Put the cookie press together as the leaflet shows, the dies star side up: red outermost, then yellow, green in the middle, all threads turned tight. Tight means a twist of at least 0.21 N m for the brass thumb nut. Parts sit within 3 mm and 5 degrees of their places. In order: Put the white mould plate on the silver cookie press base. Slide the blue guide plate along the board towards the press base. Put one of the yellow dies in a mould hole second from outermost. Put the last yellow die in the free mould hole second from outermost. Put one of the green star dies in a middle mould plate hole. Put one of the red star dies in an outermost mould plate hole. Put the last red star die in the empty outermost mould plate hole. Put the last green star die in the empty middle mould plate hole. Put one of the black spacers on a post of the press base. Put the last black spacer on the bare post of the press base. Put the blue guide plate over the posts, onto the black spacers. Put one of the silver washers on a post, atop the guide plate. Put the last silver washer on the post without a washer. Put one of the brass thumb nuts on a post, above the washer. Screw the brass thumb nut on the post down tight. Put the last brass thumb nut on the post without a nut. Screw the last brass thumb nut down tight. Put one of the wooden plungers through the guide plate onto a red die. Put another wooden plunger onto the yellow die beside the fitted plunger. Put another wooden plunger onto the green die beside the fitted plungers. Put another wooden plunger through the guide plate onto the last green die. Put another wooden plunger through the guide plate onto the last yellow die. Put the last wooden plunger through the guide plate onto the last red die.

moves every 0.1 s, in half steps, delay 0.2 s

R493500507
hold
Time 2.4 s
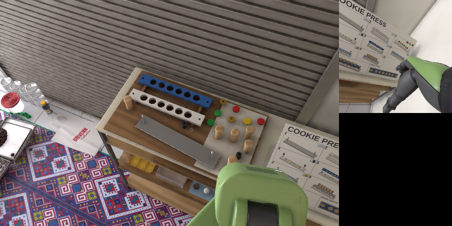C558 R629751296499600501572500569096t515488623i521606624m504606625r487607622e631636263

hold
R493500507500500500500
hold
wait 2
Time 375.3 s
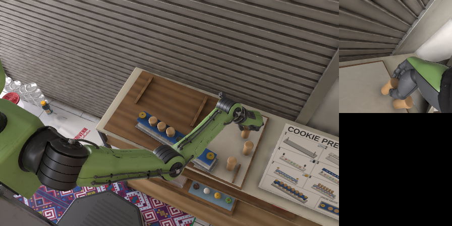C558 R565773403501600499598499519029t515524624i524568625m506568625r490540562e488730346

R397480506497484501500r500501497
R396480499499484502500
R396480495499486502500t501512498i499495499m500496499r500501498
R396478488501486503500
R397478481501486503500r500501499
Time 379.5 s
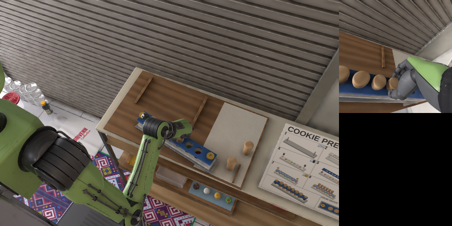C558 R499773393500600500583500555035t516521624i524571625m506570625r489543555e455754315

Rr500499505
Rr501499505
Rr501499504
Rt499500500r500499503
R501486503500502500500
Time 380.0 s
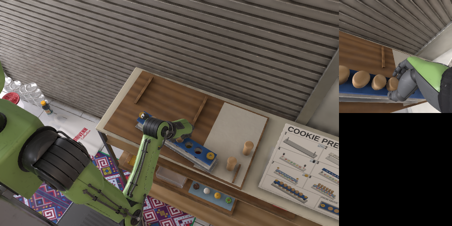C558 R499773393500600500583500555045t516517624i524576625m506577625r490541563e455754315

R505460503500506500500
R528456508498512499500
R562476515498520499500
R588498517497524501500
R596514515497524501500
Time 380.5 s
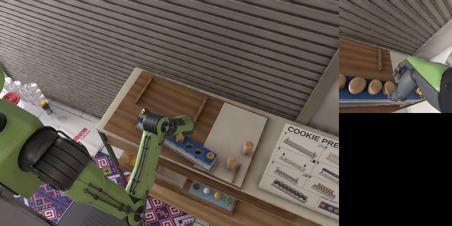C558 R502767394500600500586500551045t515517624i524576625m506577625r490540566e459753319

R598520507498524499500
R598518500499524497500
R599516493499524497500
R600514487499526497500
R598512482501528498500
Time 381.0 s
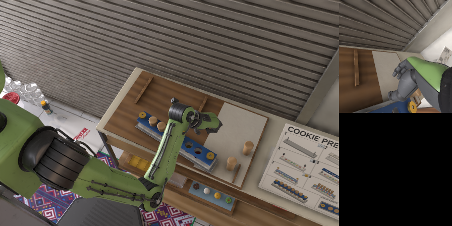C558 R527769397500600498595501530045t515517624i524576625m506577625r490540566e473746327

R596508476501528498500
R594506468502526496500
R589504464504526497500
R575502465503524499500
R556500471503518499500
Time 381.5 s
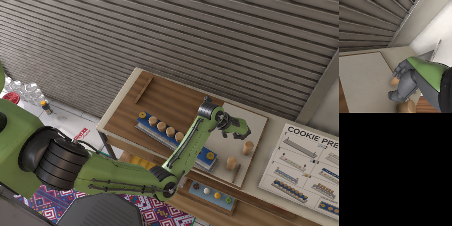C558 R554771392499600498600501505045t515517624i524576625m506577625r490540566e485737333

R534502479501512498500
R513502489
R503500495
hold
hold
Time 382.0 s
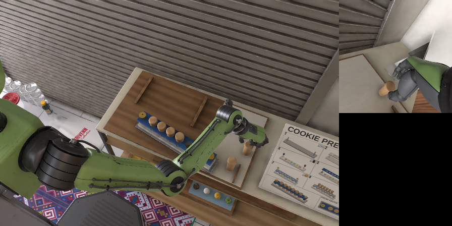C558 R567771385499600500599500490045t515517624i524576625m506577625r490540566e490731335

hold
R499514502
R499524502500498500500
R498528504500496500500
R501528503501496498500
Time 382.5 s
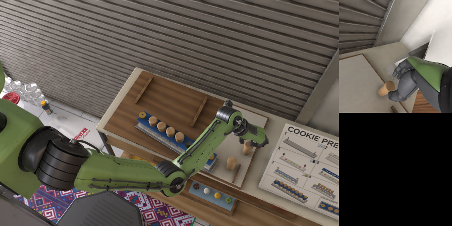C558 R567773385500600500600500490045t515517624i524576625m506577625r490540566e490731334

R501526503501496498500
R499522502500496500500
R499514502
hold
hold
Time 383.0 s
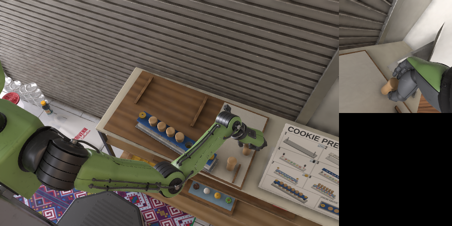C558 R567779385500600500600500494045t515517624i524576625m506577625r490540566e489733334

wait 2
Rt500505500i500495500m500495500
hold
Rt500505500m500495500
Rt500504500i500496500m500495500
Rt500504500i500496500m500495500
Rt500504500i500496500m500495500
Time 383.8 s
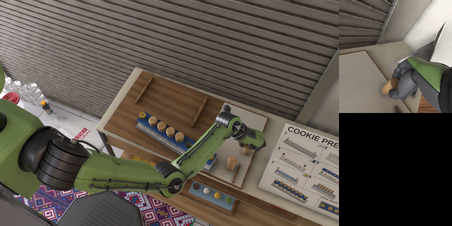C558 R567779385500600500600500494034t515522624i524572625m506571625r490540566e489733334

Rt500499500i499496500m500501500
Rt500504499i499500500m500499499
Rt501509498i499498499m500497498r500500498
Rt501510498m500496499r500500497
R490490506i500497499
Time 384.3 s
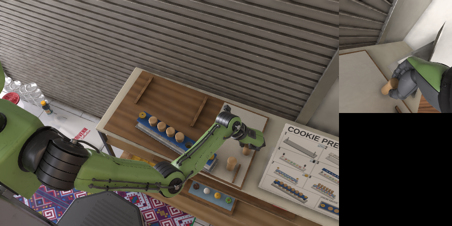C558 R567779385500600500600500494031t515523624i524569625m506569625r490540566e489733334

R475466514m500496499r500500497
R453454520498494499500t500507499i500496500r500500497
R427456527498486499500t500508499m500495499
R408462528498482499500t500509498i499495499r500501497
R402466523499482502500t501511497m500494498
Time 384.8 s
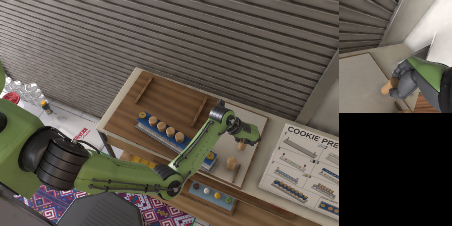C558 R560771388501600500600499497029t515525624i524569625m506568625r490540561e488734333

R399466515499482502500r500501497
R398468509499482502500
R398470500499484502500r500501498
R397470493499484502500
R398474487501484503500
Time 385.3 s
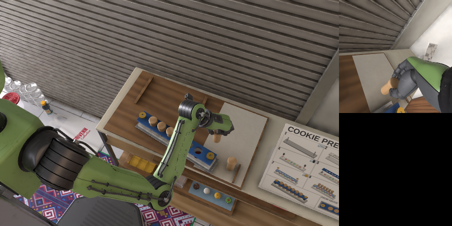C558 R533761392501600499599499514028t515525624i524568625m506568625r490542557e479742326

R401482481501484503500
R421502483501484503500
R454528489499486502500
R481534497499492502500
hold
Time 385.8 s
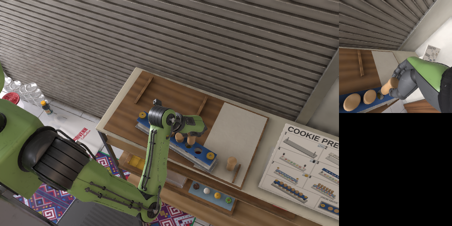C558 R509757387501600501596499529028t515525624i524568625m506568625r490542556e470748319

hold
hold
hold
R497502501t500510498r500501499
hold
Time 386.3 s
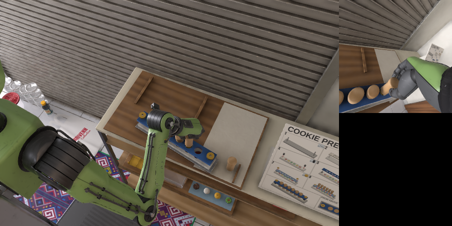C558 R508760387500600500595500531028t515525624i524568625m506568625r490542556e467749316

hold
R499508502
R499512502500498500500
R500512500
R500512500
R499512502500498500500
R497510501
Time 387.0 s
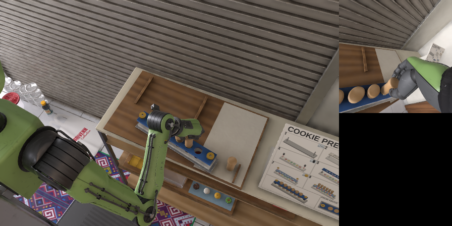C558 R508761387500600500595500532028t515525624i524568625m506568625r490543555e467749315

R497506501
R499504502
hold
hold
hold
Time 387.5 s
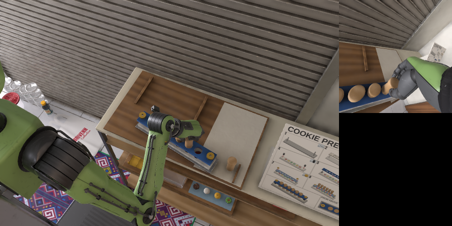C558 R508763387500600500595500533028t515525624i524568625m506568625r490543555e466749315

R497522501499492497500
R496542500500482496500
R496548500500484496500
R497542501501490498500
R499526502
hold
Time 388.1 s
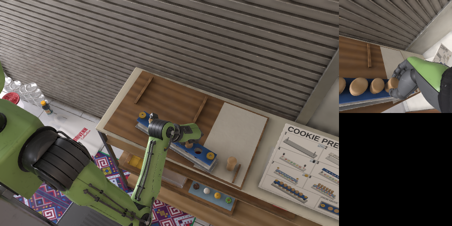C558 R508771386502600500591498542028t515525624i524568625m506568625r490543555e463750310

hold
R497502501
hold
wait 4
R499504502t499505499i500498499m500497499
Rt501500500i500499500m500499500
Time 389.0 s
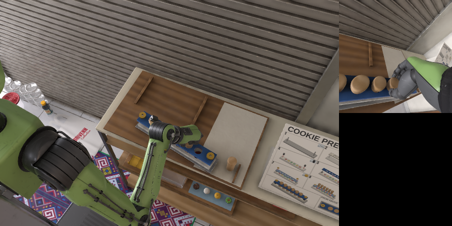C558 R508773387502600500590498543028t515525624i524568625m506568625r490543555e462750309

Rt500499500i500502500m500502500
R497498501t500498500i500503500m500503500
R502476501500506500500t500497500i500504500m500504500
R512456499497514501500t500494500i500506500m500507500r500499503
R542464493495526502500r500499505
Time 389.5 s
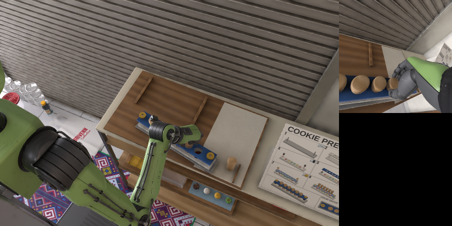C558 R508772386502600500591498542033t515522624i524571625m506570625r490543555e462751309

R572486484492536502500r500499505
R587504476492540502500r500499505
R590514471493538501500i500501500r500499505
R589516465494538499500r500499504
R585512459494538499500r500499503
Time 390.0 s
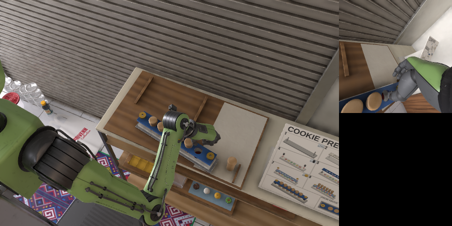C558 R524767382499600495599501514044t515517624i524576625m506577625r490542562e473746316

R580510456495536497500
R574510455495532497500
R555514464496524498500
R534516475499514497500
R514510487
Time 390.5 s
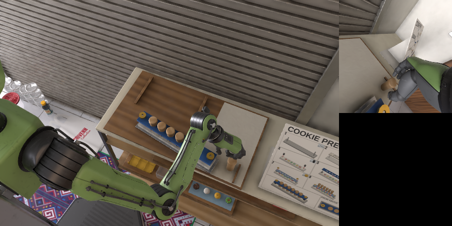C558 R546770371497599490598501481045t515517624i524577625m506577625r490540566e484738318

hold
R500502500
hold
hold
hold
R500512500500498500500
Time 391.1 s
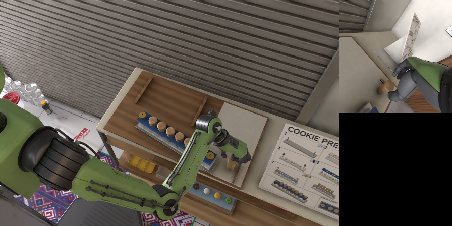C558 R549771369498599490597500477045t515517624i524577625m506577625r490540566e485737318

R502522501500494500500
R501528503500492500500
R501528503500492500500
R499526502500492500500
R499522502500494500500
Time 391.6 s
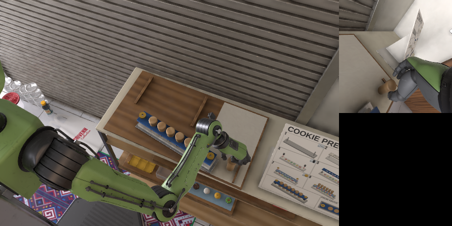C558 R549776369498599490598500482045t515517624i524577625m506577625r490540566e484738317

R499514502
hold
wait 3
Rt500504500i500496500m500496500
Rt500505500m500495500
Ri500495500m500495500
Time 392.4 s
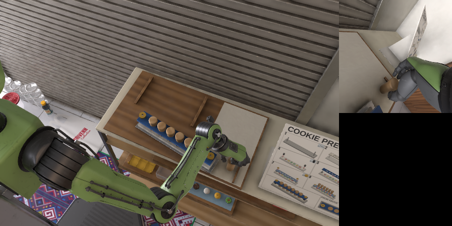C558 R549779369499599490599500485045t515517624i524577625m506577625r490540566e483739316

Rt500504500i500496500m500495500
Rt500504500i500496500m500495500
Rt500504500i500496500m500495500
Rt500499500i500496500m500495500
Ri500498500m500501500
